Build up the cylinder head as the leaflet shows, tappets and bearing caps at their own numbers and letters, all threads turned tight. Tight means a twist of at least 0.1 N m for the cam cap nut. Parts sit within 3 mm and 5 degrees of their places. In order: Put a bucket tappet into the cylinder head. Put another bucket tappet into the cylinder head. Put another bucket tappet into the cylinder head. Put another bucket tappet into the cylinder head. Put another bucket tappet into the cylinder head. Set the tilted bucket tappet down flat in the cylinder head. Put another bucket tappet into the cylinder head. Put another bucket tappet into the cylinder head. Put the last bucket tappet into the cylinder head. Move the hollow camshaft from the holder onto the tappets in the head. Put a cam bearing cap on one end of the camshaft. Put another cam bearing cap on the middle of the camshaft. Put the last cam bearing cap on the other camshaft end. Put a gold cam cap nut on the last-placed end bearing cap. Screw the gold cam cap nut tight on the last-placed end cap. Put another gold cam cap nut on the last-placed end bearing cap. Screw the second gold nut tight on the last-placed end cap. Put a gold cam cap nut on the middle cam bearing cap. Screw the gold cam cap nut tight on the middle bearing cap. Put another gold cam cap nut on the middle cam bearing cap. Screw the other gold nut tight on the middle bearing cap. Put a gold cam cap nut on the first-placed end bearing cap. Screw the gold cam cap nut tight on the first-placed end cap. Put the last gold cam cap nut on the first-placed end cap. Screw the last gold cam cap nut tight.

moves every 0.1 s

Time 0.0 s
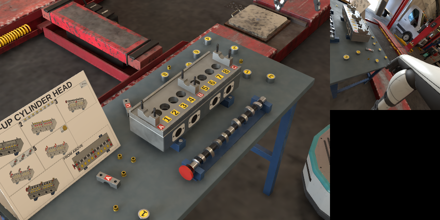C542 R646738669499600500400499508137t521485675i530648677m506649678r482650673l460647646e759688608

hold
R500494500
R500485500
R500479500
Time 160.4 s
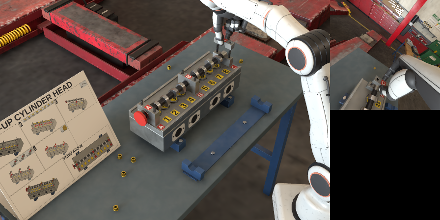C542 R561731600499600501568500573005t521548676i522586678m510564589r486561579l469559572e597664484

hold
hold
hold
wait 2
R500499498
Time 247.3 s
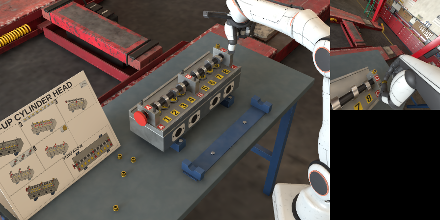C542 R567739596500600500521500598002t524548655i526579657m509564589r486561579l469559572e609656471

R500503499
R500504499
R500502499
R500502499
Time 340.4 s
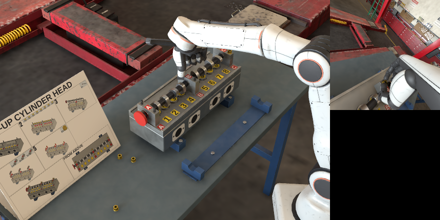C542 R521744566500600500521500598006t526546654i525583656m509563600r486560589l469558580e596658467

Rt495497500i504502500
Rt489502500i509498500
Rt487505500i512495500
Rt490507500i508494500
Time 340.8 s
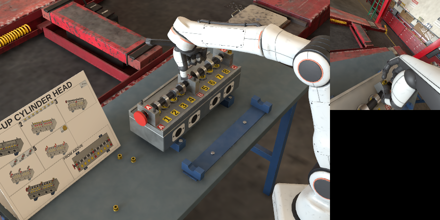C542 R521744566500600500521500598003t513548654i537581657m509563600r486560589l469558580e596658467

Rt497507500i503494499
Rt503508499i497493498
Rt507508498i495492497
Rt507505499
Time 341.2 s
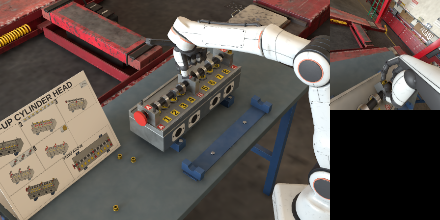C542 R521744566500600500521500598000t513554655i536575656m509563600r486560589l469558580e596658467

Rt507505498i496495497
R501500500t508505497i496496497
Rt508505497i495496497
Rt508505496i495496496
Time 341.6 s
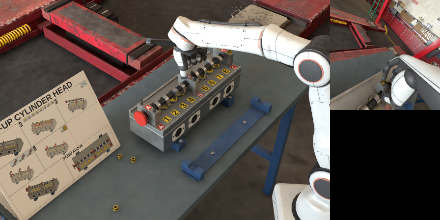C542 R521743566500600500521500598000t517551656i533578657m509563600r486560589l469558580e597658467

Rt508506496i495495496
Rt508506496i496494496
Rt507507497i497494497
Rt506507497
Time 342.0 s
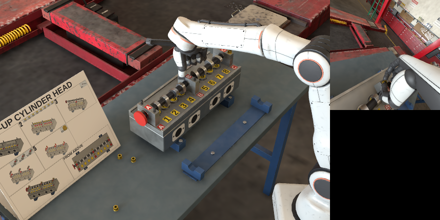C542 R521744566500600500521500598001t524549655i527580657m509563600r486560589l469558580e597658467

Rt502500499i498501499
Rt502497499i499504499
Rt501495500i499505500
Rt497496500i502503500
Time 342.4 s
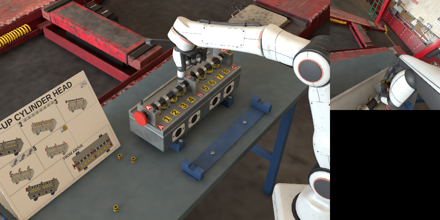C542 R521744566500600500521500598007t526545655i526584656m509563600r486560589l469558580e596658467

Rt491499500i507500500
Rt487504500i511496500
Rt488506500i511494500
Rt494507500i505494500
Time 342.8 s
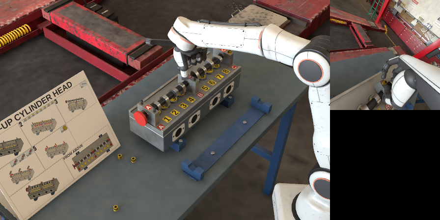C542 R521744566500600500521500598001t511550655i539580657m509563600r486560589l469558580e596658467

Rt501507499i499493498
Rt506508498i495492497
Rt506508498i495493497
Rt507505499i496496498
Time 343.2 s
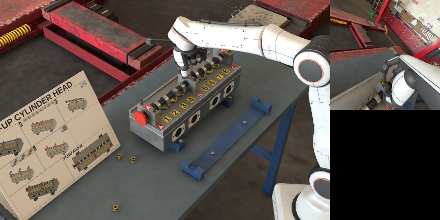C542 R521744566500600500521500598000t512554655i536575656m509563600r486560589l469558580e597658467

hold
Rt508504497i495496497
Rt508505497
Rt509505496i495495496
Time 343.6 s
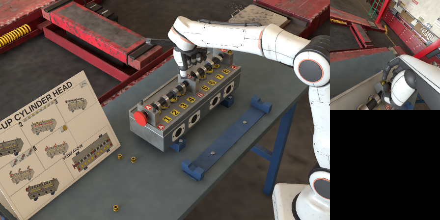C542 R521744566500600500521500598000t517551655i532578657m509563600r486560589l469558580e597658467

Rt509506496i496495496
Rt509506496i496494496
hold
Rt505507497
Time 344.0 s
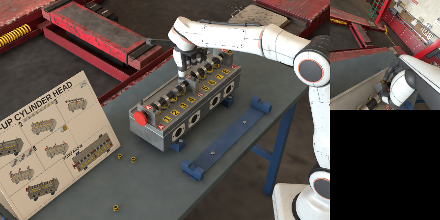C542 R521744566500600500521500598001t524549655i526580657m509563600r486560589l469558580e597658467

Rt502498500i499502500
Rt502495500i499505500
Rt500495500
Rt494498500i505502500
